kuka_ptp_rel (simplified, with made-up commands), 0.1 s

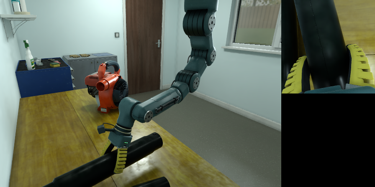R joints -106 -26 63 48 -3 -60 6, -54 444 86, -8 43 -90, 98 18 0, 76. Torso joints 479. Camera -619 629 584, 82 -46 -34, -49 -87 0

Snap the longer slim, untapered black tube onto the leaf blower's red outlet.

PTP_REL {A1 3.69, A2 -0.65, A3 1.49, A4 1.20, A5 2.75, A6 -2.26, A7 -6.19}
GRIP(66.5)
